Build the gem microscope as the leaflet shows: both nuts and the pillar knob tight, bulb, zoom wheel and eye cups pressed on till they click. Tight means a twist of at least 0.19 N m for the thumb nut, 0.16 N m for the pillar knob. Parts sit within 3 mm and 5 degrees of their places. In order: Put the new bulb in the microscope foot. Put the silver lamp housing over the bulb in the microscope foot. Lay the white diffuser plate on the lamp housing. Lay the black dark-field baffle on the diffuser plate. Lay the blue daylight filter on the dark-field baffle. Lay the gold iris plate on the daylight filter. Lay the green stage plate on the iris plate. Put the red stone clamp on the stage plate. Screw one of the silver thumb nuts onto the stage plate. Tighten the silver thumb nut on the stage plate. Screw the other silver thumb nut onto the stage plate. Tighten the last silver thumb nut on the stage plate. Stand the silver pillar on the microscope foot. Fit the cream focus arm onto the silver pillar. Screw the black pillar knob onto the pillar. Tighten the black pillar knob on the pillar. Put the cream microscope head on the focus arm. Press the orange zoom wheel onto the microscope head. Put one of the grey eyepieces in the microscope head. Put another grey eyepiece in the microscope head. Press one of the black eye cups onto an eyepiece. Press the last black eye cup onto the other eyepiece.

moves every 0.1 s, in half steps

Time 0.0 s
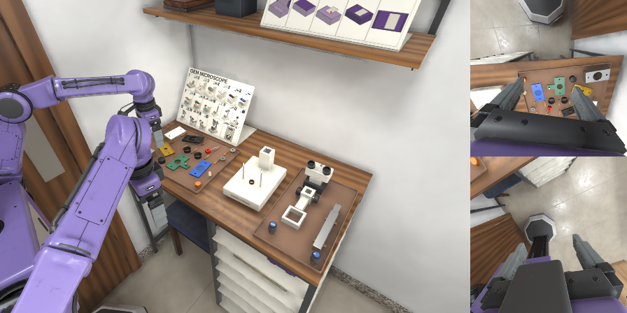C540 R450630351500600500563500422094e437596271 L425646446500600500437500578094e349590412

hold
B500500498
B500500493
B500500485
B500500478
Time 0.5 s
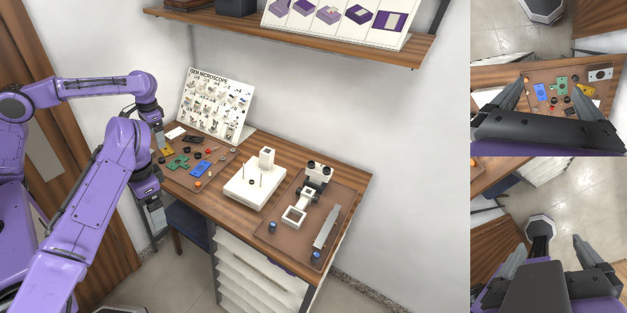C540 R450630349500600500561500421094e436596269 L428646444500600500439500579094e350590412

B500500470
L502500498 B500500463
R500500498 L502500498 B500500457
B500500451
B500500445
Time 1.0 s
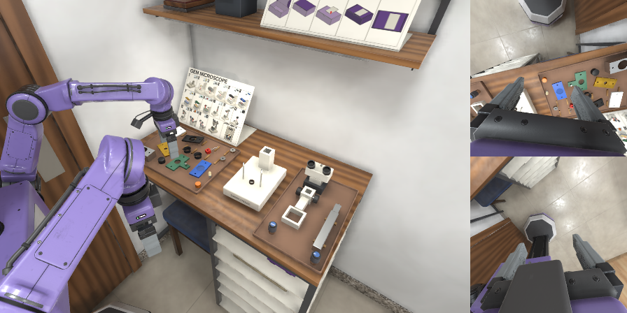C540 R452630335500600500550500413094e427596257 L443646432500600500450500587094e362590410

R500500498 B500500439
B500500434
R500500498 L500498498 B500500429
B500500425
B500500422
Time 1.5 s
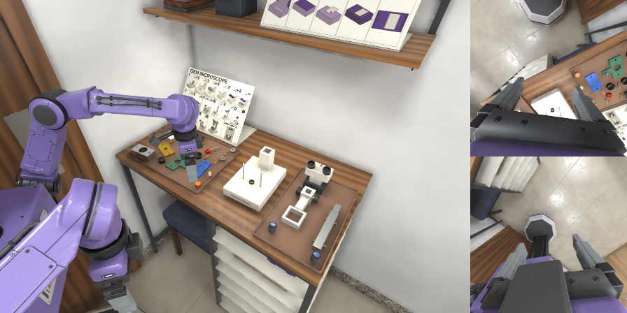C540 R450630308500600500527500404094e406596240 L465646405500600500473500596094e381590404

L500500498 B500500419
R498498498 B500500417
B500500415
B500500413
B500500412
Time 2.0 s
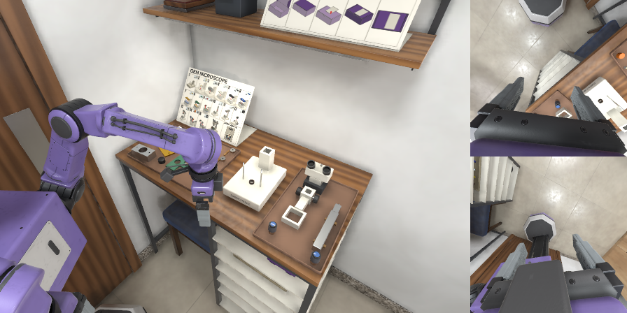C540 R436630275500600500494500400094e376596226 L483646361500600500506500600094e401590390

B500500413
B500500414
B500500416
B500500418
B500500420
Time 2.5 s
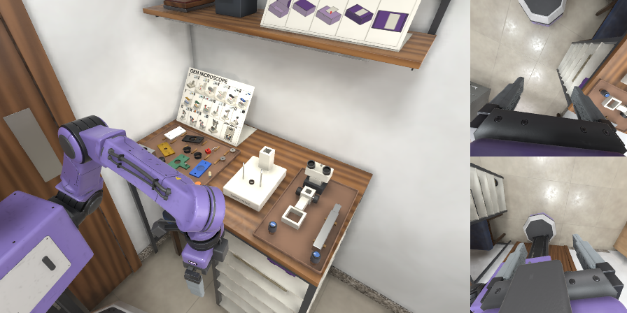C540 R415630250500600500464500407094e342596222 L486646318500600500537500593094e417590370

B500500423
B500500428
B500500433
B500500437
R502500502 B500500442
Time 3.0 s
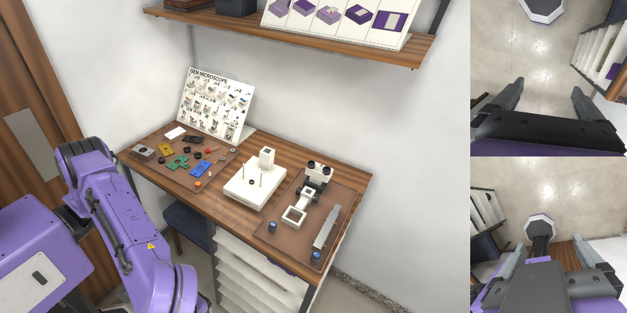C540 R392630235500600500441500419094e314596227 L478646283500600500559500581094e425590350

B500500448
B500500455
L502500502 B500500462
B500500469
L502500504 B500500475
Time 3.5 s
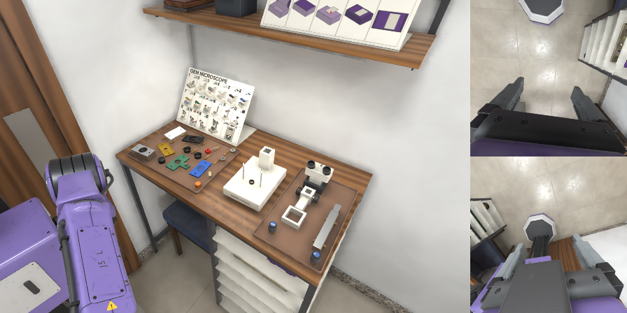C540 R378630230500600500430500428094e298596233 L470646265500600500570500571094e427590338

R502500502 B500500482
B500500490
hold
L502500502 B502500505
B505500512
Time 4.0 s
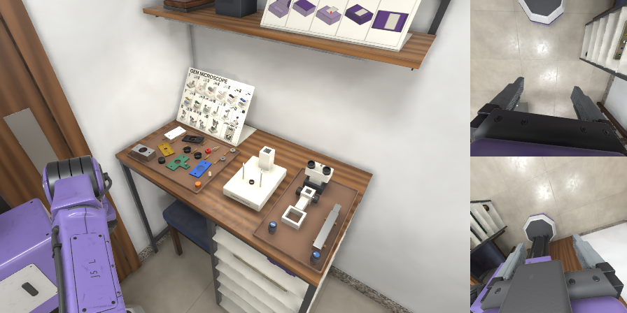C540 R377630229500600500429500430094e295596234 L469646263500600500571500570094e427590335

B509500519
B512500525
R504500500 B515500532
R504500500 L502500502 B518501538
B521501544
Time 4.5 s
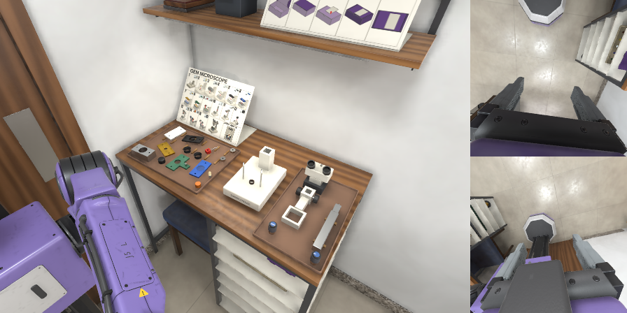C540 R393630228500600500437500422094e310596225 L481646272500600500563500578094e431590339

L502500504 B524501549
B527501554
B529502560
R502500502 B531502565
R502500504 B533502568
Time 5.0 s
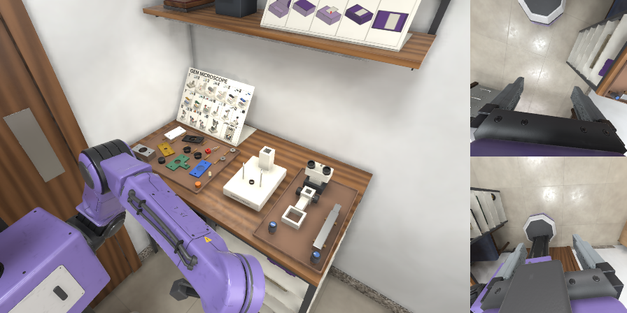C540 R426630231500600500455500411094e344596211 L502646292500600500545500589094e439589347

B535502571
L500500502 B537503576
B538503580
B540503582
B541503583
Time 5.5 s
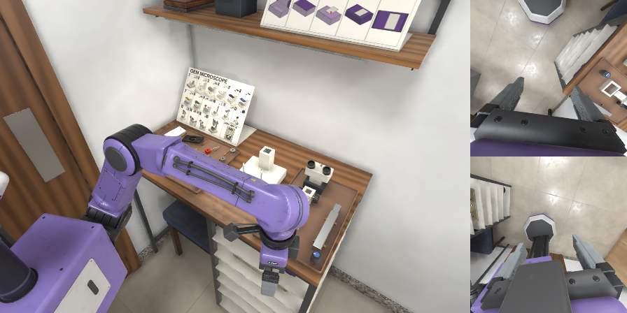C540 R467630245500600500483500402094e393596203 L523646326500600500518500598094e446589360

B542503585
L500500502 B542504587
B542504588
B542504586
B542504584
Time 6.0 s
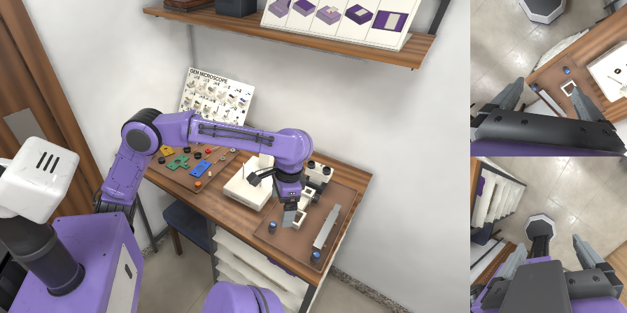C540 R506630275500600500515500401094e448596211 L533646370500600500485500599094e449589377

B541504585
B541504583
B540504581
B539503578
B537503575
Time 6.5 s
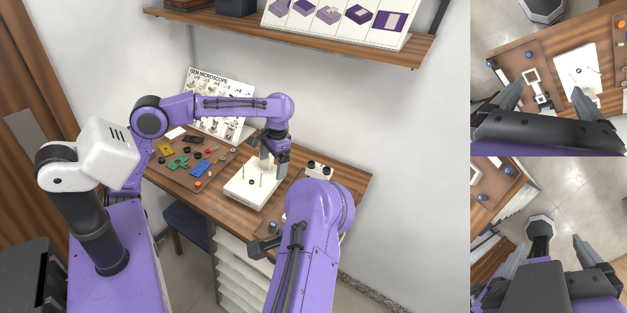C540 R530630309500600500541500409094e497596235 L530646408500600500459500591094e447589393

B535503572
B533503570
B531503564
B529503559
B527502553
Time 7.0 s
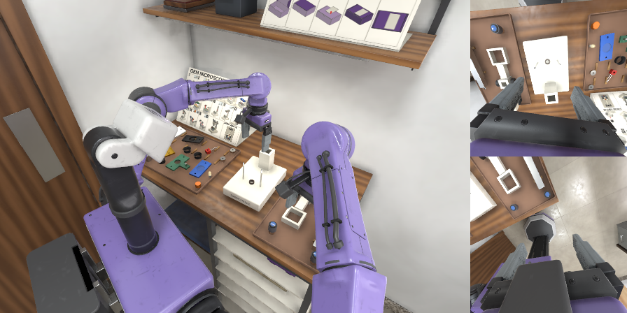C540 R544630349500600500565500424094e530596265 L517646443500600500435500576094e442589406

B525502547
B522502542
L500500498 B518502537
L500500498 B515501531
R498498496 B512501525
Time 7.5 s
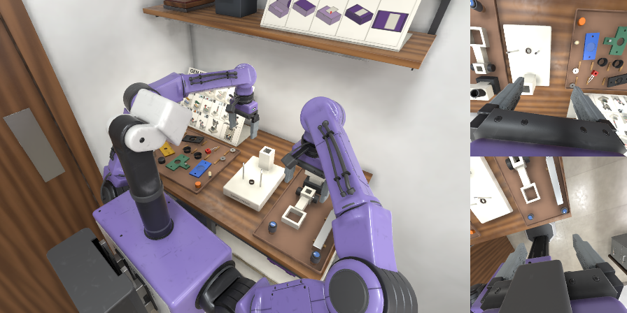C540 R547630370500600500575500434094e546596287 L507646460500600500425500566094e437589413

B509501519
L502498498 B506501513
R502500496 L502498498 B503501508
hold
hold
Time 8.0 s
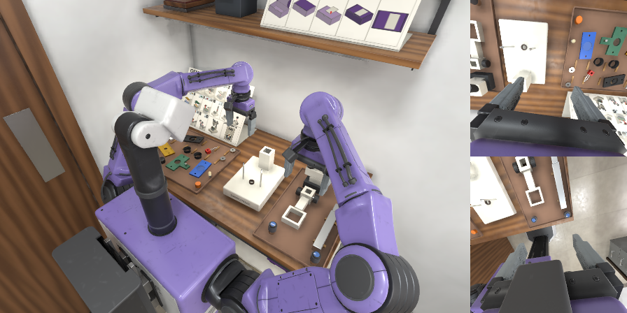C540 R548630375500600500577500436094e550596293 L505646463500600500423500564094e437590415

hold
hold
L500500500
hold
hold
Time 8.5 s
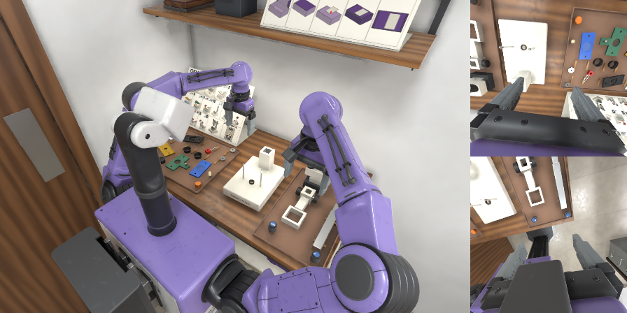C540 R547630375500600500577500436094e550596293 L505646463500600500423500564094e436590414

B500500500
R500498500 L500500500
R500494500e500494500 Le500494500
R500488500e500488500 Le500488502
R500480500e500480500 L500502500e500480502
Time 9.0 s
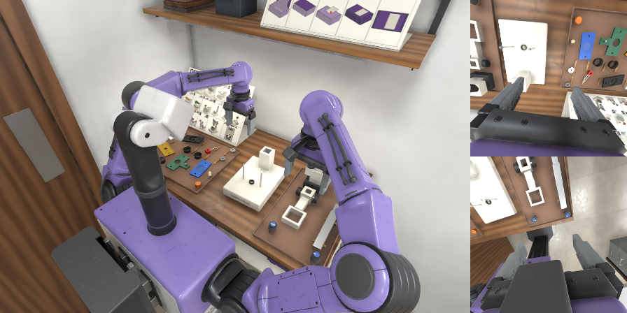C540 R547629375500600500577500436094e550595294 L505646463500600500423500564094e436589414

R500472500e500472500 Le500474502
R500466500e500466500 Le500466502
R500460500e500460500 Le502460502
R500456500e500454500 Le502456504
R500450500e500450500 Le502452504
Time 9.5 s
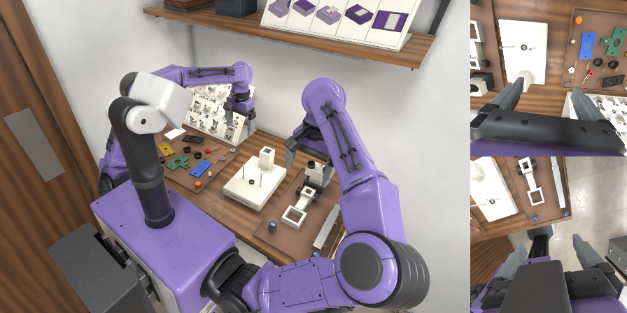C540 R548621375500600500577500436094e550588294 L505646463500600500423500564094e436582415

R498446500e500446500 Le505450506
R498444500e500444500 Le505448506
R498442500e500442500 Le507448507
R500442500e500442500 Le507448507
R500440500e500442500 Le509450507
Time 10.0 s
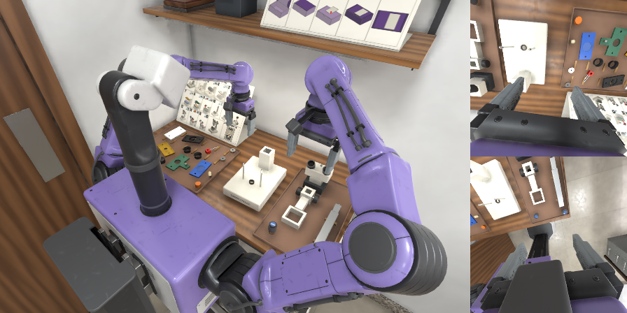C540 R547610375500600500577500436094e550577294 L505646463500600500423500564094e438573416

R500442500e500444500 Le509450507
R500444500e500444500 Le509452509
R500448500e502446500 L498500500e511454509
R500452500e502450500 Le509458509
R500456500e502456500 Le509462507
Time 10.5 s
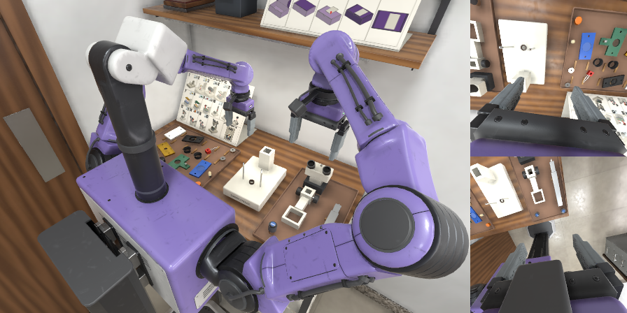C540 R547599375500600500577500436094e550566294 L505646463500600500423500564094e440563418

R500462500e500462500 L500498500e509468507
R500470498e500468500 Le507474505
R500476498e500476500
R500484500e500484500
R500490500
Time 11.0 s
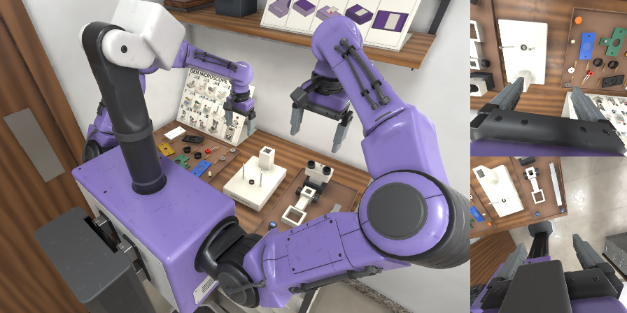C540 R547594375500600500577500436094e550560293 L505646463500600500423500564094e441558419

hold
hold
L498500498500502500460
L486504498500518500460
L471514495500536500460
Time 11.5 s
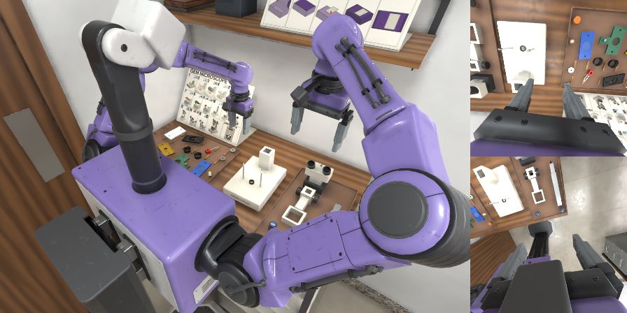C540 R548594375500600500577500436094e550560293 L504646463500600500425500566058e441558419

L455538491500560500465
L440562488500576500500
L432580487500588500500
L428588486500592500500
L428590486500594500500
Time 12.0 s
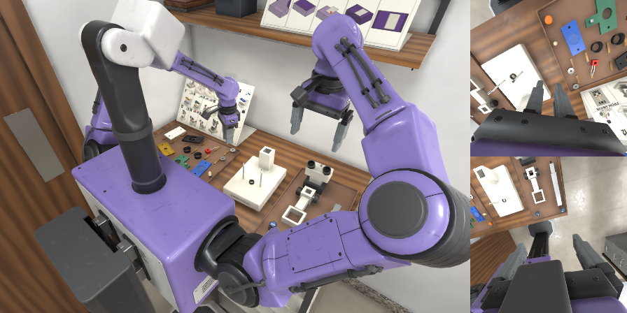C540 R547594375500600500577500436094e550560293 L492660461500600500471500596023e432558426

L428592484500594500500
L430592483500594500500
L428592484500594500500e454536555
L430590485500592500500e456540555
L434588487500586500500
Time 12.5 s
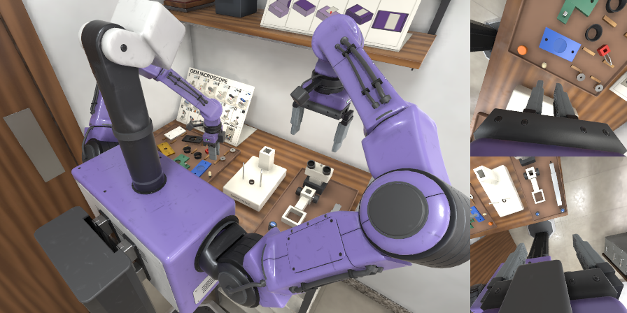C540 R548594375500600500577500436094e550560293 L479676458500600500528500596023e422564436

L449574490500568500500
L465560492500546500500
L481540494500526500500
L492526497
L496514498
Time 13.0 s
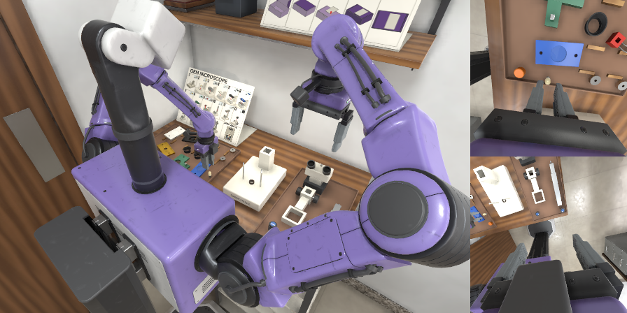C540 R548594375500600500577500436094e550560293 L472688456500600500558500581023e419569442

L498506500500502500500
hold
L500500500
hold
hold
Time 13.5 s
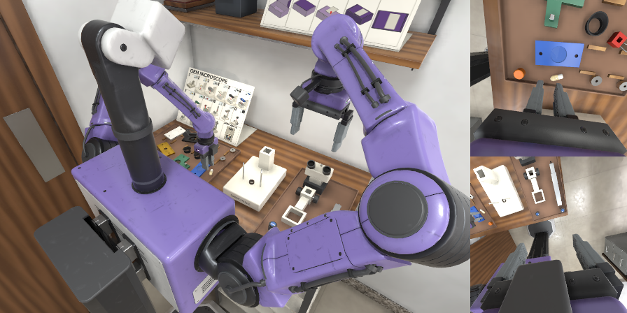C540 R547594375500600500577500436094e550560293 L472689456500600500558500581023e420570442

L503496510502500502505
L506492519502500504500
L509490523502500504500
L509492523502500504500
L508494517
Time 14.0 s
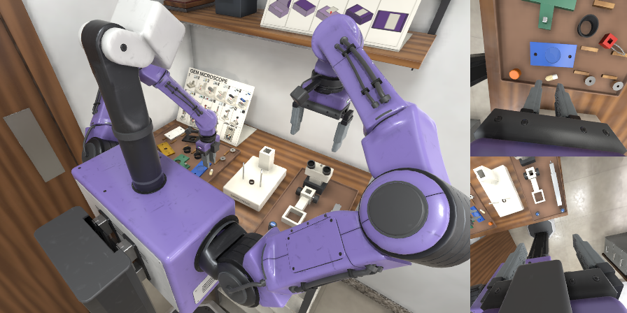C540 R547594375500600500577500436094e550560293 L473688459498600501559500581028e421570442

L505496513502500502500
L503496508
L500498504
hold
hold
L496514496499500492500
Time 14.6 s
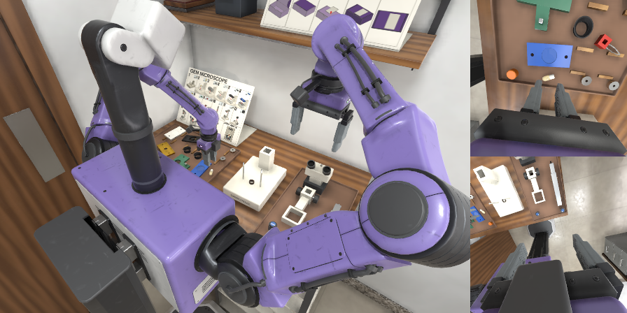C540 R547594375500600500577500436094e550560293 L474687461498600502559500581028e421570442

L491526491498500486500
L491542487498500484500
L493548491499500488500
L497548494
L500538498
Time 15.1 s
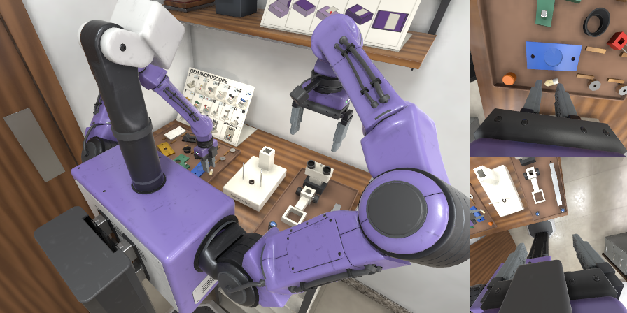C540 R547594375500600500577500436094e550560293 L472694460505600501558496581028e421573445

L502528500
L502518500
hold
L500504500
hold
hold
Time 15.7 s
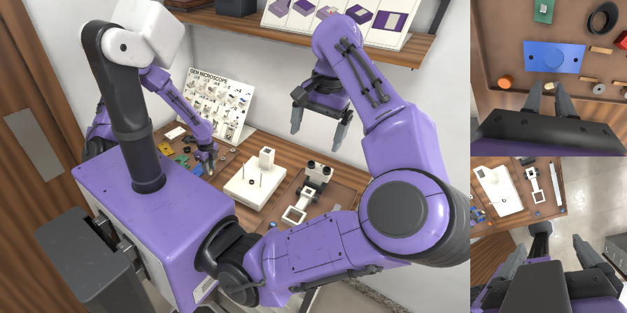C540 R547594375500600500577500436094e550560293 L473698460506600501558496581028e423575446

L500500500500500500481
hold
hold
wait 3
L500498500
L500490500
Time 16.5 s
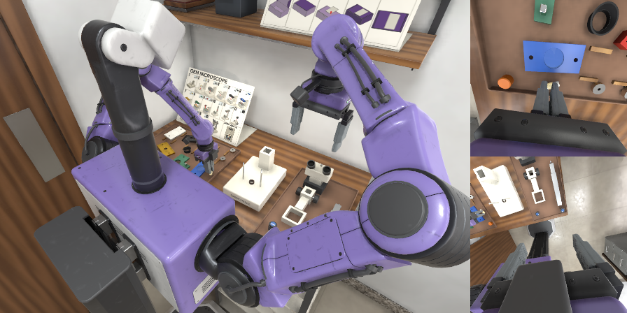C540 R547594375500600500577500436094e550560293 L473698460506600501558496581008e423575446

L500480500
L500464500
L500452498e464480488
L500450498
L500456498
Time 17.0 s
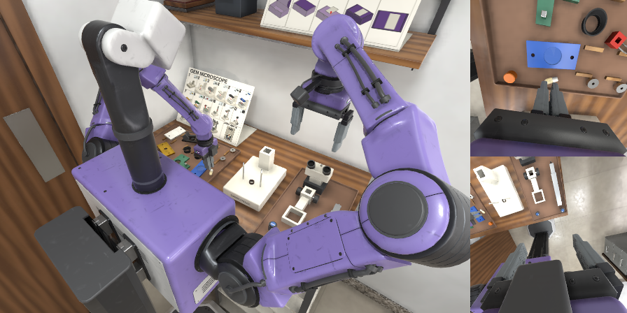C540 R548594375500600500577500436094e550560293 L473693460506600501558496581008e418572444

L500468500
L500478500
hold
hold
hold
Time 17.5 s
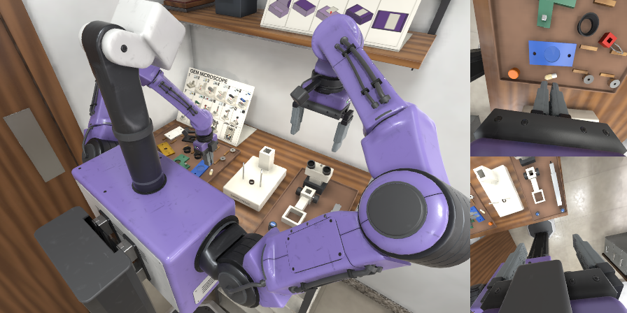C540 R547594375500600500577500436094e550560293 L473687460506600501558496581008e416570442

hold
L500500500500500500520
hold
hold
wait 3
L494516501502500498500
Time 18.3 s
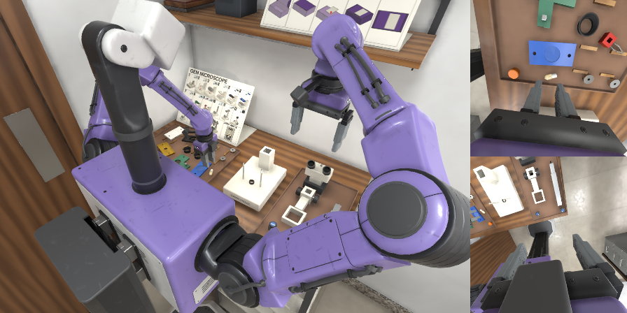C540 R547594375500600500577500436094e550560293 L473687460506600501558496581028e416570442

L490534501504500498500
L490548501504500498500
L494548501
L498538502
L500528502
